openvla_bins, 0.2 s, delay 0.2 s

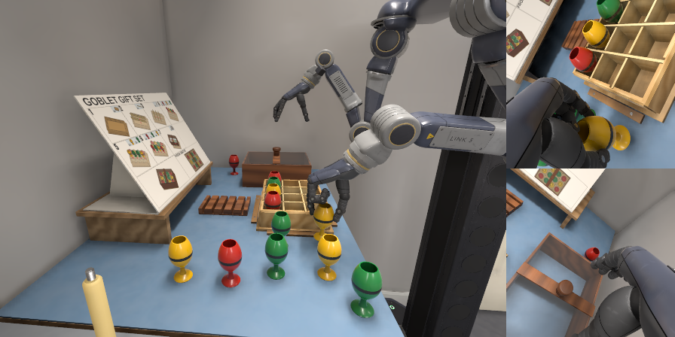R 150 -195 972, 1 95 31, -100 -2 9, 96, tips 15 -12 123, 21 106 124, 4 106 125, -13 107 122, -28 104 102. L 164 103 579, -7 98 19, 81 17 -56, 26, tips 15 -17 125, 16 -72 126, 6 -44 71, -10 -40 63, -21 -39 57. Base. Camera 364, -1 -95 -30

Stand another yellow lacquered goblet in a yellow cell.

128 128 128 128 128 128 255 128 128 128 128 128 128 128 128 128 128 128 128 128 128 128 117 104 143 128 140 132 27 128 128 128 128 128 128 128 128 127 128 128 128 128 128 128 128 128 128
